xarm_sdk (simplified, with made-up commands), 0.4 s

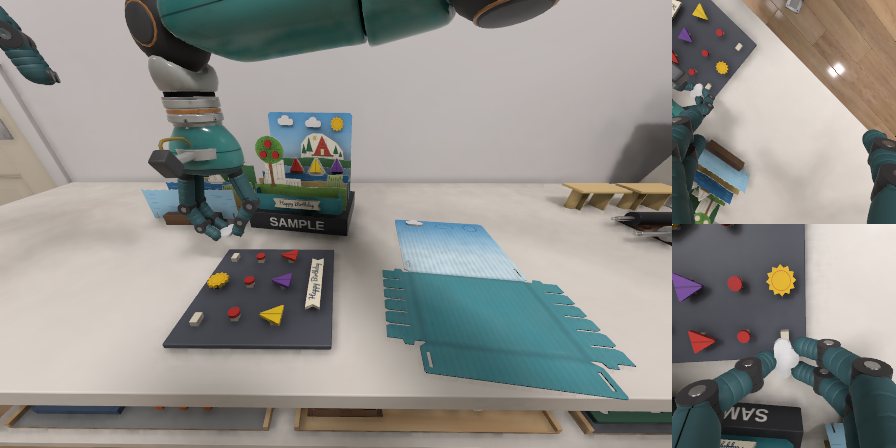R 528 63 71, 0 -1 -100, 27 96 -1, 12, tips 0 -14 146, 12 15 147, -12 13 147. L 437 221 272, 0 0 -100, -42 91 0, 126, tips 0 75 145, 12 -74 147, -12 -74 147. Base. Head -15 30. Camera 195 -23 249, 84 -22 -50, -26 -97 0
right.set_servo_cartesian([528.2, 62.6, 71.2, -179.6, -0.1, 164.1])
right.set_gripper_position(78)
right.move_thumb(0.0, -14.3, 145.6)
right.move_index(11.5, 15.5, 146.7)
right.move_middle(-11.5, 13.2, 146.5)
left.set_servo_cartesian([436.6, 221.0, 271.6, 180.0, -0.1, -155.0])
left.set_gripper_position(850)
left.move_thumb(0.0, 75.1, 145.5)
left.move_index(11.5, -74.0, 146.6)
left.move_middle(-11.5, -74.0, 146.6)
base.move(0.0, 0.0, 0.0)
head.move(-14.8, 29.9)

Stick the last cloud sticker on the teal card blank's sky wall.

right.set_servo_cartesian([529.1, 27.2, 82.1, -179.6, -0.2, 156.1])
right.set_gripper_position(0)
right.move_thumb(0.0, -8.4, 143.3)
right.move_index(11.5, 10.5, 145.5)
right.move_middle(-11.5, 9.2, 145.5)
left.set_servo_cartesian([436.5, 221.0, 271.6, 180.0, -0.1, -155.0])
base.move(-0.1, 0.0, 0.0)
